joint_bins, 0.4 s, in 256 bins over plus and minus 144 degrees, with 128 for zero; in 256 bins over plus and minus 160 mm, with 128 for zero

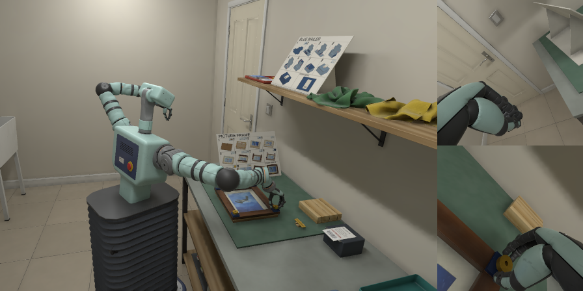R joints 11 95 -17 104 75 -61 77, 466 -526 897, -1 0 -100, 87 -48 -1, 26, tips 13 21 105, 20 60 106, 5 59 106. L joints 35 140 -18 120 138 -53 36, 410 361 1156, 1 0 -100, -100 3 -1, 0, tips 12 -36 104, 20 -41 105, 6 -43 105. Torso joints 222. Base. Camera -618 -1248 1635, 65 69 -33, 74 -67 5

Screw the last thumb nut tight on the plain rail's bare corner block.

125 120 139 115 164 128 57 88 128 127 128 128 128 128 128 128 128 128 128 128 128 129 128 128 0 128 128 128 128 128 128 128 128 128 126 128 128 128
